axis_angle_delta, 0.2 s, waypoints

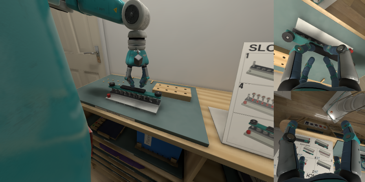R 384 -168 317, 0 0 -100, 0 100 0, 126, tips 0 -73 123, 72 0 123, 0 72 123, -72 0 123. L 326 356 118, 1 1 -100, -98 -22 -1, 37, tips 0 23 122, 23 0 122, 0 -27 123, -24 0 123. Base. Head 55 28. Camera 129 74 265, 51 72 -47, 82 -57 0

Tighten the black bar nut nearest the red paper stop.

right position: 0.0 0.0 0.0
left position: -1.5 2.7 0.0; rotation: -0.02 0.01 1.00 25.5; gripper: 3.8; thumb: 0.0 0.2 0.0; index: 0.2 0.0 0.1; middle: 0.0 0.1 0.0; ring: -0.1 0.0 0.0
base: 0.0 0.0 0.0
head: -0.1 0.0
